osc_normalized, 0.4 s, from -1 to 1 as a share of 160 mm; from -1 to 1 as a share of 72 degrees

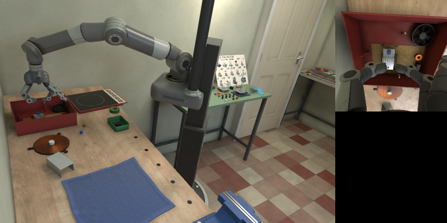R 691 355 993, 2 2 -100, -65 -76 -3, 20, tips 0 -22 158, 30 125 157, 0 21 160, -30 123 158. Base. Camera -201 1317 1615, 19 -87 -46, -96 -27 12

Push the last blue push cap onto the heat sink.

[-0.539, 0.034, 0.070, -0.010, 0.007, -0.004, 0.74, 0.000, 0.000, 0.000, 0.000, 0.000, 0.000, 0.000, 0.000, 0.000, 0.000, 0.000, 0.000, 0.000, 0.000, 0.000]
